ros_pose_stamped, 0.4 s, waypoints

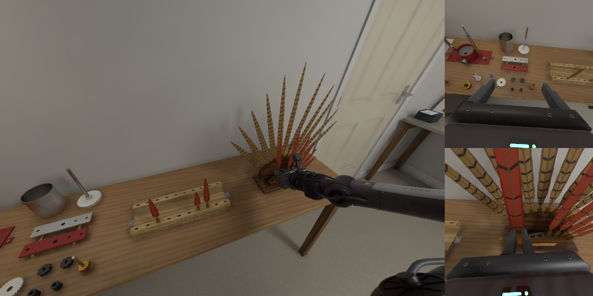R 545 -442 142, 86 -8 -50, 0 -99 15, 11. L 387 418 327, 71 0 -70, 0 -100 0, 100. Base. Head -20 35. Camera 135 -30 646, 77 -28 -58, -34 -94 0
right_pose: {position: {x: 0.5454, y: -0.4422, z: 0.1418}, orientation: {x: 0.866, y: 0.036, z: 0.494, w: 0.068}}
right_gripper: {position: 0.0111}
left_pose: {position: {x: 0.3871, y: 0.4178, z: 0.3266}, orientation: {x: 0.923, y: 0.002, z: 0.384, w: 0.001}}
left_gripper: {position: 0.1003}
base: {forward: 0.0000, left: 0.0000, turn_left: 0.000}
head: {pan: -0.348, tilt: 0.617}

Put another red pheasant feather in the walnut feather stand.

right_pose: {position: {x: 0.5675, y: -0.5023, z: 0.1402}, orientation: {x: 0.865, y: 0.040, z: 0.494, w: 0.074}}
right_gripper: {position: 0.0071}
left_pose: {position: {x: 0.3870, y: 0.4176, z: 0.3268}, orientation: {x: 0.923, y: 0.002, z: 0.384, w: 0.001}}
base: {forward: 0.0000, left: -0.0001, turn_left: 0.000}
